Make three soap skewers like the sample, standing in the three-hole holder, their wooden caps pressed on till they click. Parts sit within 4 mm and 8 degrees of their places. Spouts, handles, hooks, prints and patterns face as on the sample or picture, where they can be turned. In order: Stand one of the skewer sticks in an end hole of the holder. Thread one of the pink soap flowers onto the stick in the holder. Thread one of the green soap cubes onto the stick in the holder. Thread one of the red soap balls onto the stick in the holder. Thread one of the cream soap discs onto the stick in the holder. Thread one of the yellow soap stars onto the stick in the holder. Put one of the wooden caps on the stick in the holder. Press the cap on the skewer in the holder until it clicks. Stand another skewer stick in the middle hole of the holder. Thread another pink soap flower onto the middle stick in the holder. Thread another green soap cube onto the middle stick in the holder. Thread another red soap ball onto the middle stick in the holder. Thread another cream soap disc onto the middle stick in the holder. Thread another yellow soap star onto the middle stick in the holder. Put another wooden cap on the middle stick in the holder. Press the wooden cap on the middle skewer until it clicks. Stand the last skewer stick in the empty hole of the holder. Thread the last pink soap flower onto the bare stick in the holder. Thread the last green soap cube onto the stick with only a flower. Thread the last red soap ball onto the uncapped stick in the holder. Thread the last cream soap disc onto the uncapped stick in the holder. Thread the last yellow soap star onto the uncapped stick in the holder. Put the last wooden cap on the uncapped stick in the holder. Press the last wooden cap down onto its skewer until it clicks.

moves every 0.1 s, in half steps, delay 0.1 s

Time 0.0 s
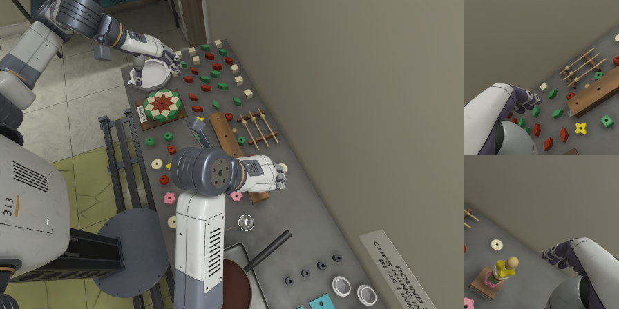C564 R510626296500600500593500537096t515488623i521606624m504606625r487607622l472604602e479618214 L445619375500600500407500463096t515512623i521394624m504394625r487393622l472396602e366605417

hold
B500500494
B500500479
B500500461
B500500449
B500500445
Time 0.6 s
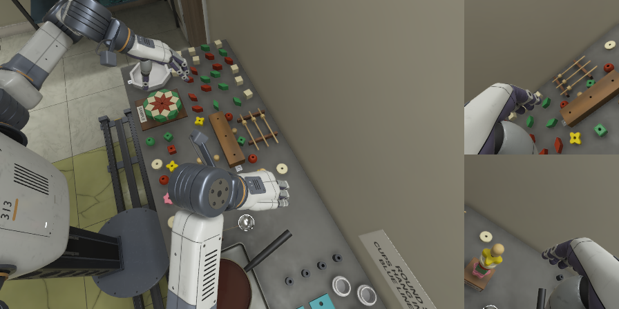C564 R511626288500600500595500532096t515488623i521606624m504606625r487607622l472604602e475618207 L451619370500600500405500468096t515512623i521394624m504394625r487393622l472396602e375605416

B500500451
B500500466
B500500486
hold
hold
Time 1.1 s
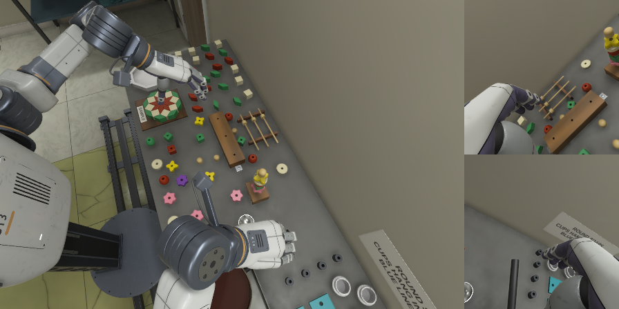C564 R511626264500600500598500517096t515488623i521606624m504606625r487607622l472604602e464618190 L464619354500600500401500483096t515512623i521394624m504394625r487393622l472396602e396605412

hold
hold
hold
hold
hold
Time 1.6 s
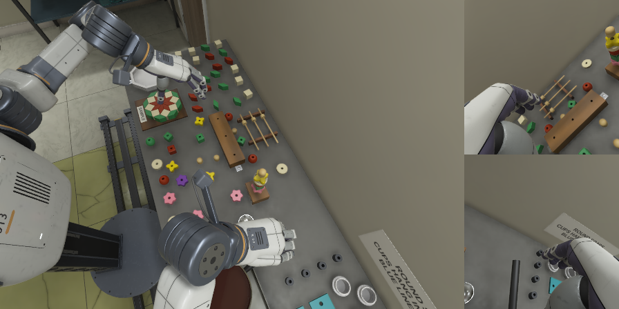C564 R511626265500600500598500518096t515488623i521606624m504606625r487607622l472604602e464618191 L464619355500600500402500482096t515512623i521394624m504394625r487393622l472396602e395605413

hold
Li499500500m500507500r500502500
Li497500500m500533494r500520501l501508504
Li495500500m501555473r501551487l503537506
Li495500500m502550457r502562457l507561486
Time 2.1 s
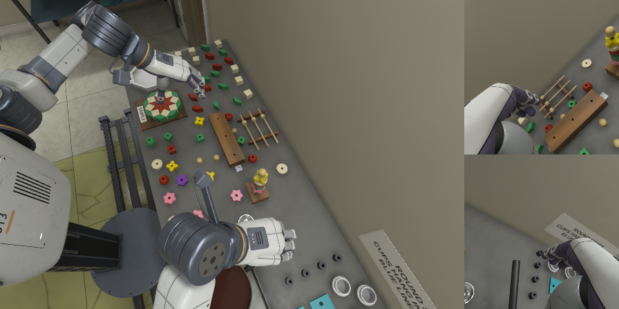C564 R511626265500600500598500518096t515488623i521606624m504606625r487607622l472604602e464618191 L464619355500600500402500482091t515512623i519394624m504417622r488407623l472401605e395605413

Lm502527461r502541448l506553460
Lr502514463l504526456
Lm500502493r501501487l500503474
Lm500500495l500500492
Lr500500496l501499495
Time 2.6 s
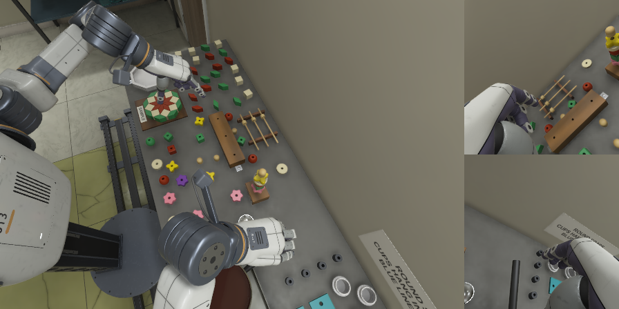C564 R511626265500600500598500518096t515488623i521606624m504606625r487607622l472604602e464618191 L464619355500600500402500482071t515512623i515395624m506457578r490460570l478461564e395605413

hold
Lr500500498l500499497
Lr500500499l500500499
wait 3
L516514506506498500500t500492502i500514502
L532530515511496502500t500488502i500517502
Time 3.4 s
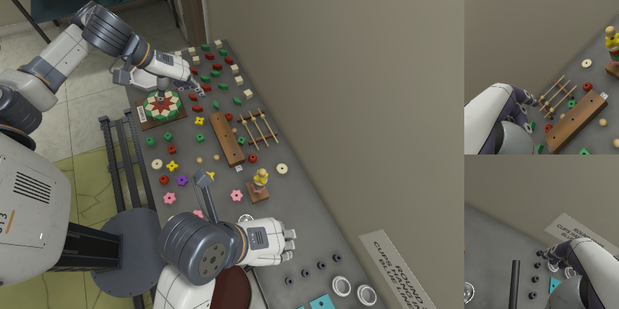C564 R511626265500600500598500518096t515488623i521606624m504606625r487607622l472604602e464618191 L464619355500600500402500482072t515512623i515395624m506456575r490460566l479461559e395605413

L549546523519496503500t500488501i500515501
L561554528521494503500t500489500i500511500
L564558528521494503500t500491500i500511500
L564560528521492503500t500490500i500511500
L564558528524494503500t500490500i500511500
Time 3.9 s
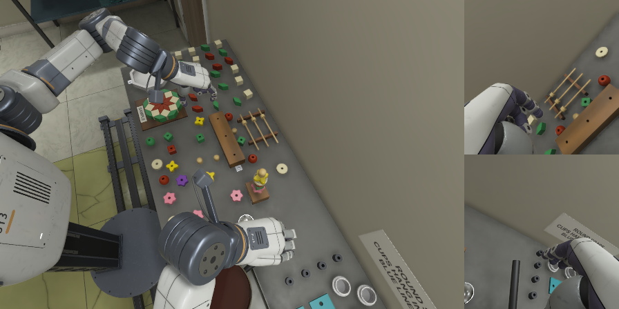C564 R511626265500600500598500518096t515488623i521606624m504606625r487607622l472604602e464618191 L474629360497599513402500479045t515497625i515416626m506456575r490460566l479461559e403609410

L565560529524494503500t500491500
L565558529523494502500t500491500i500506500
L564560531523492502500t500491500i500504500e540510474
L564560531523494502500t500501499
L564558531523494502500t500496499i500508499m500500499r500499499l500500499
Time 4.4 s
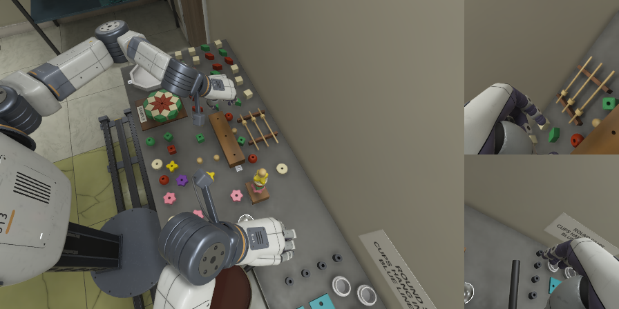C564 R511626265500600500598500518096t515488623i521606624m504606625r487607622l472604602e464618191 L492645369492594533404502473023t515481625i515429626m506456575r490460566l479461559e413613404

L564560528523494502500t500495500i500501500m500500499r500499500l500500501
L565560529524494503500t500494500i500504499l501500500
L565560529524494503500i500497500m500500501l500500501
L565558529523494502500
L564558528523494502500
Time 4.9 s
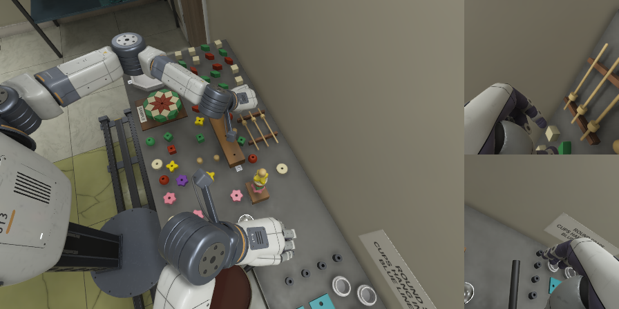C564 R511626265500600500598500518096t515488623i521606624m504606625r487607622l472604602e464618191 L508660377487585551405505468015t515476624i515434625m506456574r490459566l479461560e424618394

L565560529523494502500
L565562529523494502500e550520432
L562558529521494503500
L554546524518494500500
L539536516513496501500
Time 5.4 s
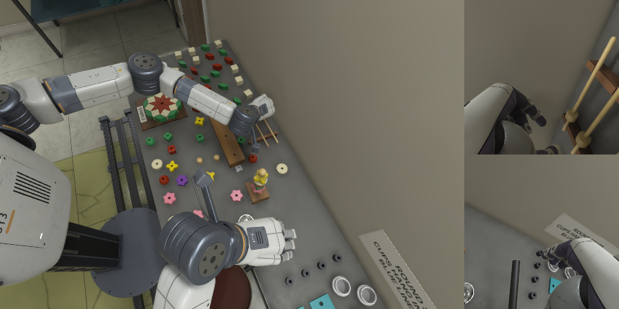C564 R511626265500600500598500518096t515488623i521606624m504606625r487607622l472604602e464617191 L522673385482575564407508464016t515475624i515431625m506456575r490459566l479461560e436624379

L520520510
L507508504503500500500
hold
hold
hold
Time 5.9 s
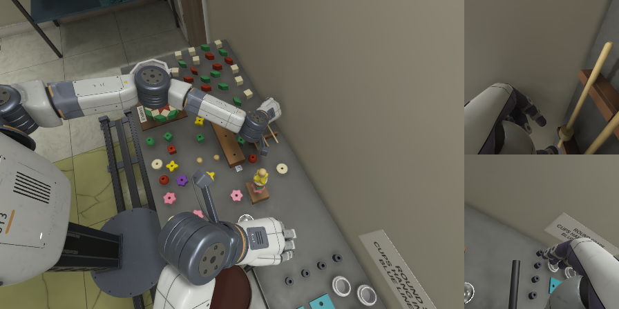C564 R511626265500600500598500518096t515488623i521606624m504606625r487607622l472604602e464618191 L529679388479569570408510463016t515475624i515431625m506456575r490459566l479461560e440626370

L500500500
L497502500
L496506499
L497512500
L500522500
L503532500
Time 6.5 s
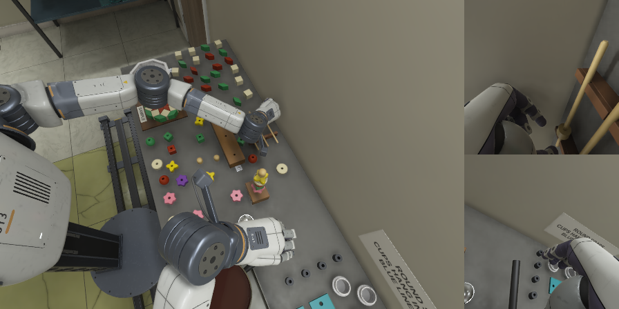C564 R511626265500600500598500518096t515488623i521606624m504606625r487607622l472604602e464618191 L529680388480569570408510463016t515475624i515431625m506456575r490459566l479461560e439627371

L503530500
L501518501
L500506503
hold
L500502500
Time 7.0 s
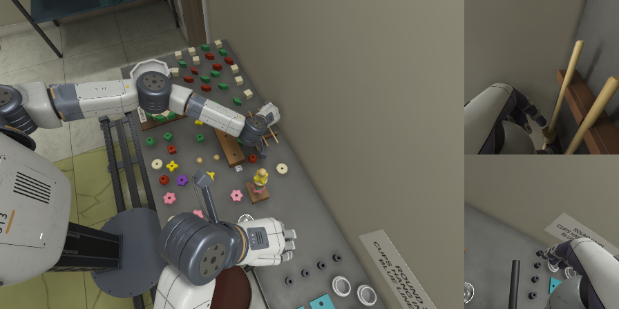C564 R511626265500600500598500518096t515488623i521606624m504606625r487607622l472604602e464618191 L529685388480569570408510463016t515475624i515431625m506456575r490459566l479461560e440630368

hold
hold
L500504500t500499500i499502500
Lt500496500i499504500
L500504500i500505500
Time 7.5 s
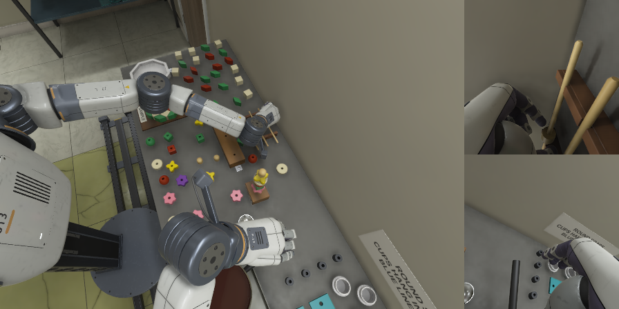C564 R511626265500600500598500518096t515488623i521606624m504606625r487607622l472604602e464618191 L529685388479569569408510463015t515474624i515431625m506456575r490459566l479461560e440630368

L499502501t500496500i500505500
Lt500496500i500505500
Li500505500
Lt500502500i501506500
Lt500498499i500503499
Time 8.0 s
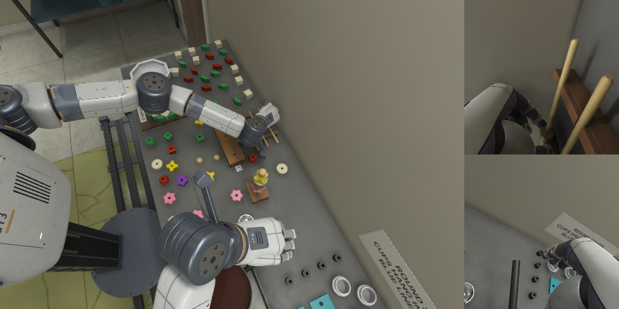C564 R511626265500600500598500518096t515488623i521606624m504606625r487607622l472604602e464618191 L529686388480569569408510463007t515469624i515438626m506456575r490459566l479461560e440630368

Lt501492498i501507497m500500498r500500499l500500498
L500498500t502485496i502511496m500500497r500500497l501500497
L499484499t502485496i502512496m500500497
L497468497497500497500i502513496m500500497r500500497l501499497
L489460488487502496500t501489497i502511496m500500497r500500497
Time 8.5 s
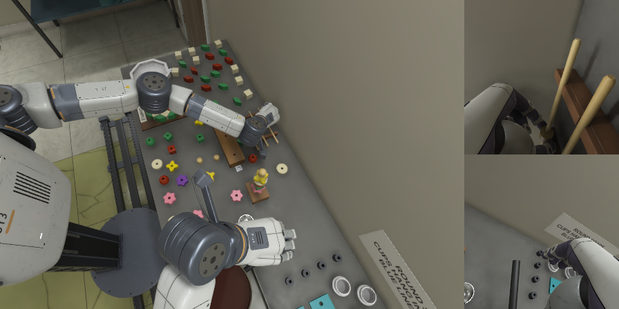C564 R511626265500600500598500518096t515488623i521606624m504606625r487607622l472604602e464618191 L529685388480569570408510463005t515468624i516440625m506456572r490459563l479461557e440630369

L482462478476504494500t501493498i501507498m500500497l500500498
L474470472467506495500t501494499i501505499m500500497r500500497l500500498e469478561
L473478467463508493500m500500497l500500498
L474482466461508492500t501493498i501507498m500500497r499499498l500499498
L474482466460508491500t500491498i501509497m500500497r499499498l500499498
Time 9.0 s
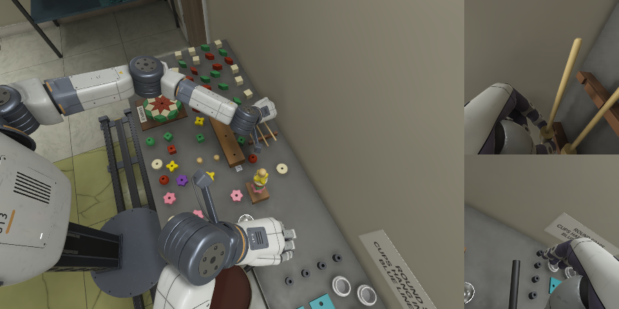C564 R511626265500600500598500518096t515488623i521606624m504606625r487607622l472604602e464618191 L524678382486583555407507465005t515468624i516439626m506456568r491460559l479460554e433625381

L473482467459506492500t500491497i501510496m500500497
L473484467460506494500t501490497r500499498l500499498
L476484467460508494500t501491497i501508497m500499498
L476486467460508494500t501493498i501507498r500499499
L474486469460508494500i501506498m500499500
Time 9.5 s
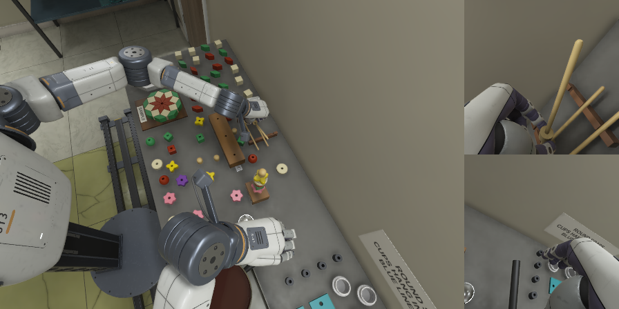C564 R511626265500600500598500518096t515488623i521606624m504606625r487607622l472604602e464618191 L518674372495597524405502470005t515468624i516440625m507455564r490458557l478458551e423626393

L474486469461506492500t501494499i501506499m500500501r500499501l501500501e461502532
L474486469460506491500t501493498i501507498e458502532
L473486467459508492500t501494499i501506499m500501501r500500501
L473486467459508492500i501506498
L474488469461508492500
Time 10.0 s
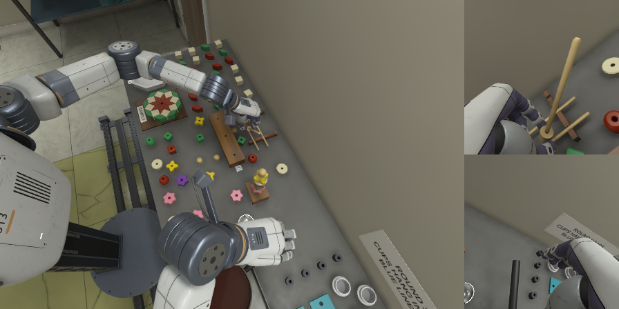C564 R511626265500600500598500518096t515488623i521606624m504606625r487607622l472604602e464618191 L513671363502600493403500475006t515468624i516440625m507455564r490457557l479458552e413627401

L476492467461506492500
L474494466460508494500t500494498
L473498467459508492500t500493498i501507498
L473502467459508492500t500494498i500506498m500500501l500501501
L473508467461508492500t501493498i501507498l500501500
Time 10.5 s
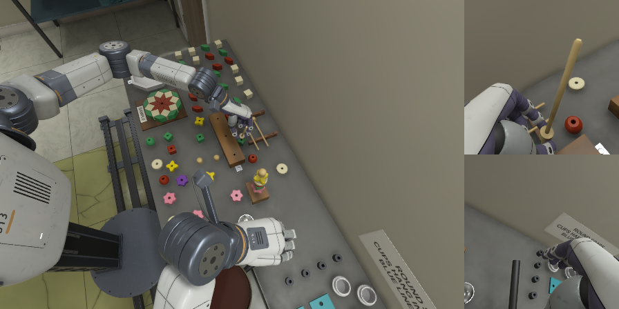C564 R511626265500600500598500518096t515488623i521606624m504606625r487607622l472604602e464618191 L506668354506591459402499482005t515468624i516440625m507456564r490458558l479458552e403631405

L473510467463508493500t501494499i501506499
L477510474470506494500
L484508482477502495500
Lt500494498l500500501
hold
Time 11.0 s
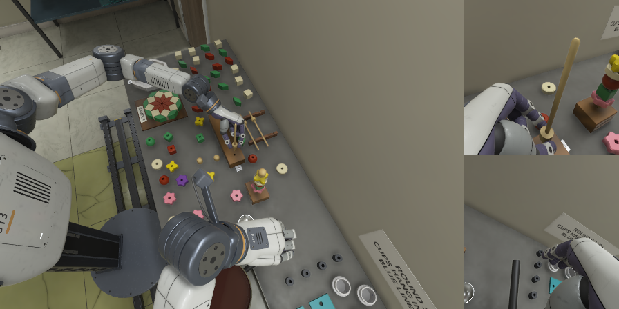C564 R511626265500600500598500518096t515488623i521606624m504606625r487607622l472604602e464618191 L500669345508574434401500488005t515468624i516439626m507456565r490458558l478459552e395636407

L501500499500502500500
hold
hold
hold
L499502499
L498506496
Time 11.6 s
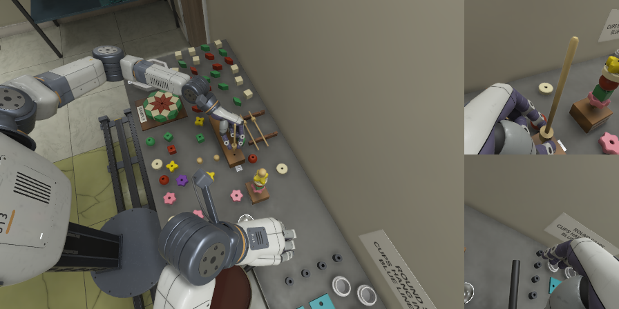C564 R511626265500600500598500518096t515488623i521606624m504606625r487607622l472604602e464618191 L500669344508572431401500488005t515468624i516439626m507456565r490458558l478459553e395636407

L497510494
L498510496
L499508499
L500506500
L500506500
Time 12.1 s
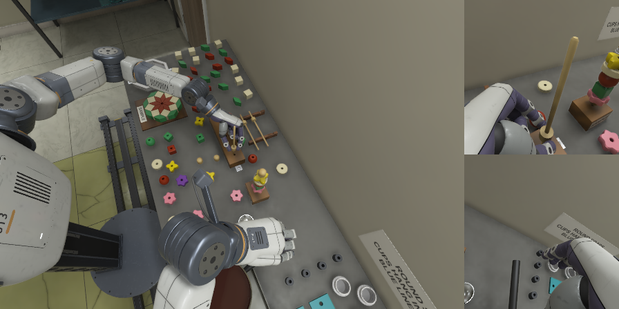C564 R511626265500600500598500518096t515488623i521606624m504606625r487607622l472604602e464618191 L499671344508572431401500488005t515468624i516439626m507456565r490458558l478459553e394637407

hold
L500506500
L500508500e501496501
L500510500
L500500500t501493498i501508497l501500500
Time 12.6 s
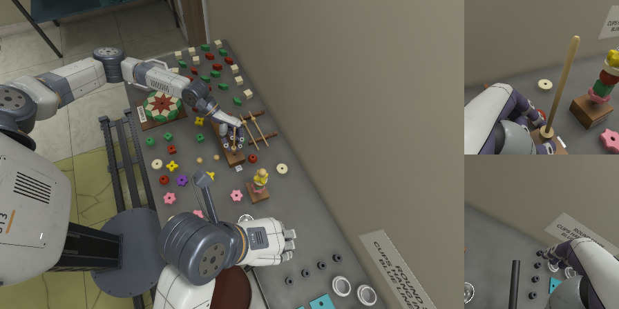C564 R511626265500600500598500518096t515488623i521606624m504606625r487607622l472604602e464618191 L499672343508572431401500488005t515468624i516439626m507456565r490458558l478459553e394637407

L500498500i501509497m500500499r500500499l501499499
Lm500499498r500499499
Lt500492498l500499499
Lr500499499l500500499
hold
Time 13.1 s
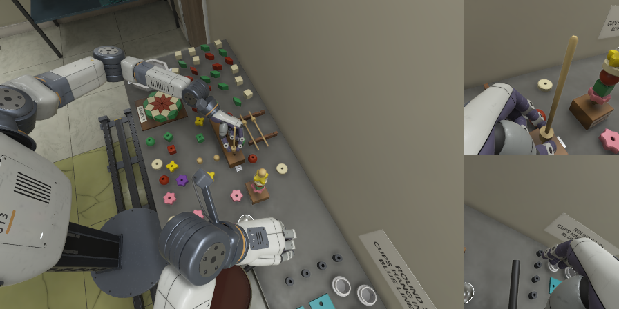C564 R512626265500600500598500518096t515488623i521606624m504606625r487607622l472604602e464618191 L499672343508572431401500488006t516468624i516440625m507455564r490457557l479458552e395636407

L500502500t501494499i501506498
L500506500m500501501r500501501l500500501
L500510500
L500514500t500493498
L500500500t499491498i501508498
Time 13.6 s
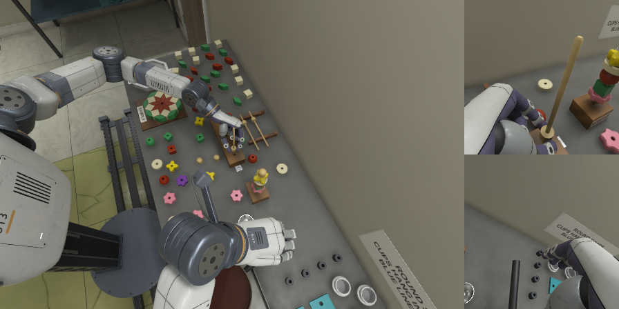C564 R511626265500600500598500518096t515488623i521606624m504606625r487607622l472604602e464618191 L499672343509572431401501488006t517469624i516440625m507456564r490458557l478458552e395637407

Lt499490497i501509497m500499499r499499499l500500499
L501492501t500495498
Lt500496499i500505499
Lr500500499
Li501504499
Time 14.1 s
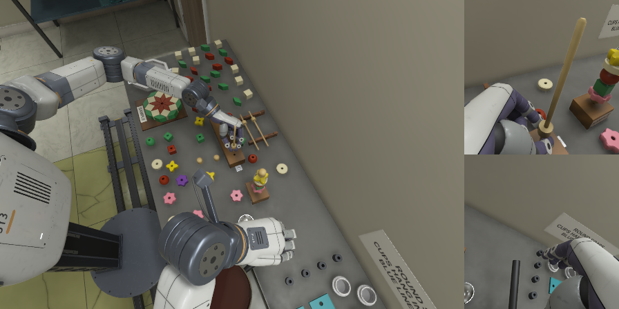C564 R511626265500600500598500518096t515488623i521606624m504606625r487607622l472604602e464618191 L499672343508572431401500488000t516462622i517446623m507455563r490457556l478458551e395637407

Lt501495499i501505498
L501504499499500499500t500497499i500503499
L501506499496500496500t501498500i500502500r500500501
L501510496493500496500m500501501l501500501
L503510497493498496500
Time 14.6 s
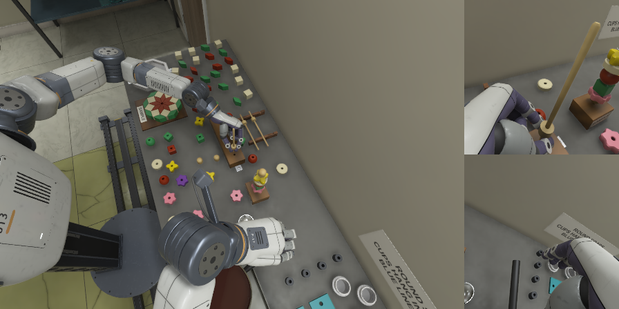C564 R511626265500600500598500518096t515488623i521606624m504606625r487607622l472604602e464618191 L499673343509571430401501488000t515462623i516446624m507455563r490457556l478458551e394637407

L501508496494498497500t500497499i500503499
L501502499497500497500t500496499m500500501r500501501
Ll500501501
hold
Li501503499
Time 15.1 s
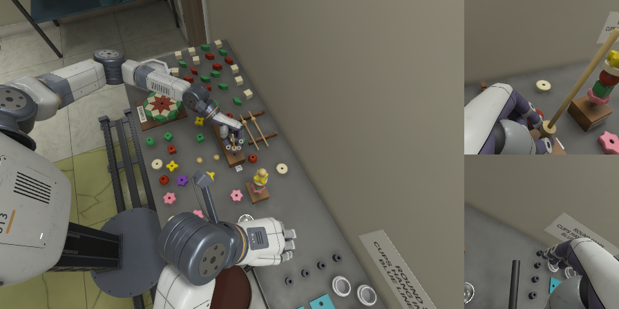C564 R511626265500600500598500518096t515488623i521606624m504606625r487607622l472604602e464618191 L500674343511568428401503488000t516462623i516447624m507456564r490458558l478458552e394639406

L500500500500502500500
L500500500499510501500
L503502500496518504500
L504502501493522505500
L504500501492526503500
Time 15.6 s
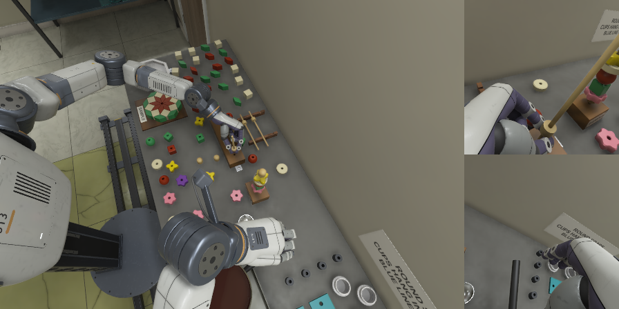C564 R511626265500600500598500518096t515488623i521606624m504606625r487607622l472604602e464618191 L500674343506567426400502494000t516461623i517447624m507456565r490458558l478459553e395640405

L503500500492528503500
L501500499492528503500
L503500500493528505500t501498499
L503502500493528505500
L506500500493528505500
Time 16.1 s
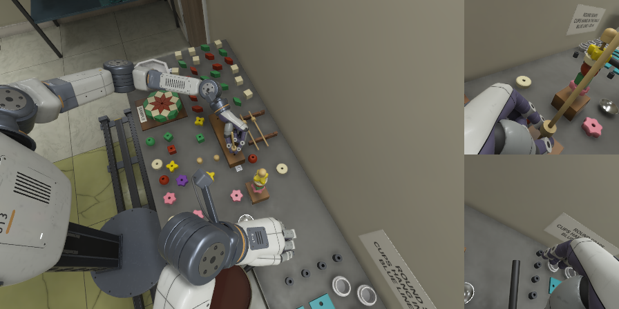C564 R511626265500600500598500518096t515488623i521606624m504606625r487607622l472604602e464618191 L500674342486562423402499517000t516461623i517447624m507456565r490458558l478459553e402644400

L504502498493528505500i500503499
L503502500493528505500
L503502500493526502500
L503500500494522503500
L501500499496518502500
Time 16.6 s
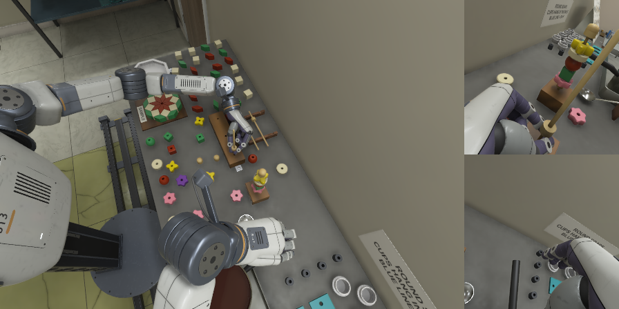C564 R511626265500600500598500518096t515488623i521606624m504606625r487607622l472604602e464618191 L500674342465556425409497540000t516462623i517447624m507456565r490458558l478459553e413645392

hold
hold
hold
L500500500t501497500
L500502497
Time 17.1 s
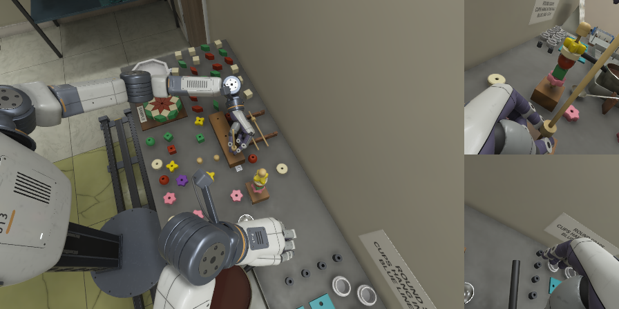C564 R511626265500600500598500518096t515488623i521606624m504606625r487607622l472604602e464618191 L500674342459554427412498548000t516462623i517447624m507456565r490458558l478459553e418644389

L500504494
L498506496499500501500
L499506499i500503499
L500506500t500497499
L500506500
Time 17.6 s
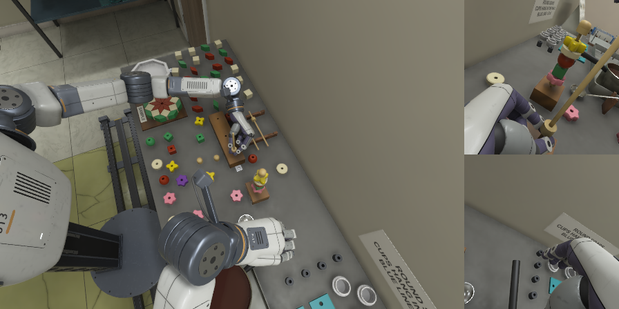C564 R511626265500600500598500518096t515488623i521606624m504606625r487607622l472604602e464618191 L499675342459554427412497548000t516461624i517447624m507456565r490458558l478459553e418645388

L499506499
L499506499
L500506500
L501506501t499498499
Lt499497499i500503499
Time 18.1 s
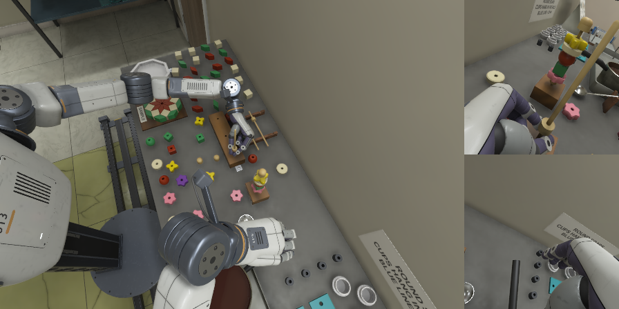C564 R511626265500600500598500518096t515488623i521606624m504606625r487607622l472604602e464618191 L499677341459554427412497548000t516460623i517448624m507456565r490458558l478459553e418645388

Lt499499501i500500502m499501510r500502508l501502507
hold
Lt499498501i500502500
Lt500498500
Rt500501500i500499500m500499500r500499500l500499500 Lt500494498i501508497m500500499l500499499
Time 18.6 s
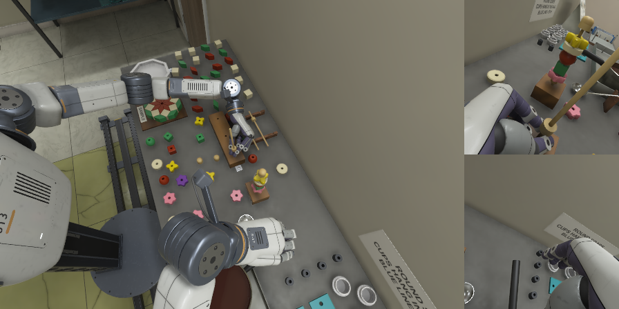C564 R511626265500600500598500518096t515488623i521606624m504606625r487607622l472604602e464618191 L499677342459554427412497548000t515461625i517448626m506457574r490460566l479461559e418645388

R498500514t500512501i500488501m500488500r500488500l500491505 Lt501489496i502513496m500500497r500500497l501500498
R493502537500498500500t500512501i500486501l500492504 Lt502486494i503516494l501500497
R489504563500494500500t500514501i500487500m500488500r500489500 Lm500500497r500500497l501500497
R486506581500492500500t500513500i500488500m500488500r500488500l501489503 Lm501500497r500500497
R485506591500492500500t500512500i500488500m500488500r500488500l500487502 Lm501500497r500500497l501500498
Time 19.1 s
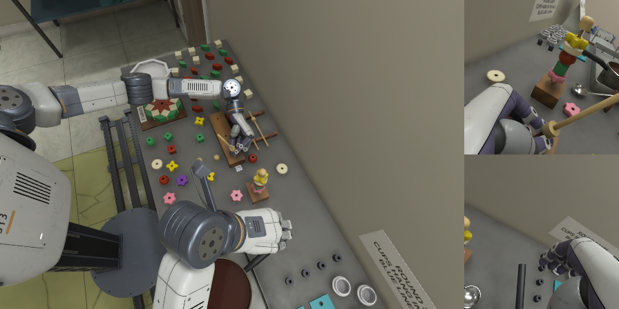C564 R511626269500600500598500518080t515499624i521593625m504595625r488596622l472596607e466617196 L499677341459554427412497548000t515459624i518450625m506457572r490460563l479461557e418645388

R485506594500494500500t500512500i500488500m500488500r500489500l500488501e518496578 Lm500500497r500500497l500500498
R483504593500494500500t500511500i500488500m500488500r500488500l500493499e514498577 Lm500500497r500500497l500500498
R483504593500494500500t500510500i500488500m500488500r500488500l500492499e510500576 Lt501486495m500500497l500499498
R483504593501492499500t500509500i500495500m500489500r500488500l500491500 Lm500500497r500499498l500499498
R483506593501492499500t500504500i500495500m500495500r500494500l500496500e505480569 Lm500500497
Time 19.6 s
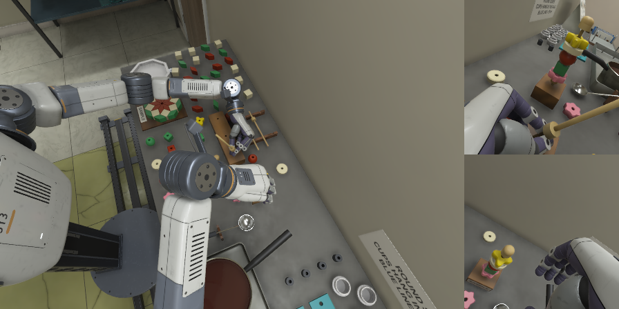C564 R507628292499600500597501525043t515518625i521574625m504576625r488577622l473579609e470616215 L499677342459554427412497548000t515460624i518451625m506456567r490460559l479461554e418645388

R483506593500492500500t500503500m500496500r500497500l500496500e504450561 Lm500499498r500499499l500499499
R483506593500494500500t500501500i500499500m500499500r500499500e502444561 Lr500499499l500499499
R485504591500494500500t500506499i500497499m500497499e495468568 Lm500499499
R483506593501492499500t500501500i500499500m500499500 Lr499499499l500499499
R483506593501492499500t500505499i500497500m500498500 Lr499499499
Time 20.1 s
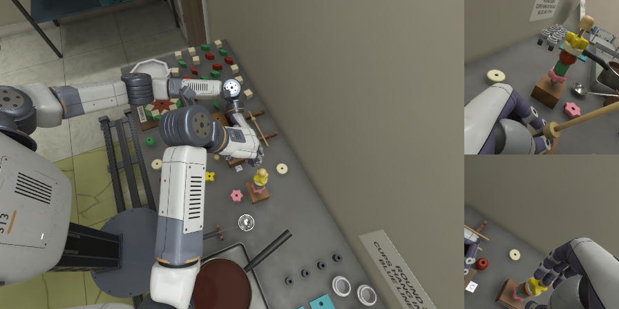C564 R502629318500600499595501531027t515525624i521567625m504568625r488568622l473570609e471607232 L499677342459554427412497548000t515460624i518451625m507455563r490459557l478459551e418645388

R483508593500494500500t500499500i500501500m500501500e483478576 Lr500499499e501502501
R486510584500494500500e482462562 Lr500498499
R488520570501494499500i500502500m500501500e484458548
R492528544e489466527
R497532519e496480507
